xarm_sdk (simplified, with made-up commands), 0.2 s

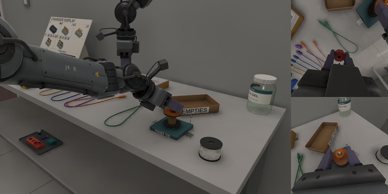R 419 53 1037, 64 52 -56, 63 -78 0, 46. L 250 168 1103, 0 0 -100, 2 -100 0, 33. Base. Camera 382 -642 1337, -7 93 -37, 100 8 2
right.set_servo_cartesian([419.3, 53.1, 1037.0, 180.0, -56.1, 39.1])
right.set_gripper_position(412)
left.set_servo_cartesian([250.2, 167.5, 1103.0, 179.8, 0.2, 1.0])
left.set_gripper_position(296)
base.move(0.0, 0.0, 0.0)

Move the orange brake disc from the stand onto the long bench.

right.set_servo_cartesian([419.0, 53.2, 1037.1, 180.0, -56.1, 38.6])
right.set_gripper_position(358)
left.set_servo_cartesian([250.2, 167.8, 1102.9, 179.8, 0.3, 1.0])
left.set_gripper_position(3)
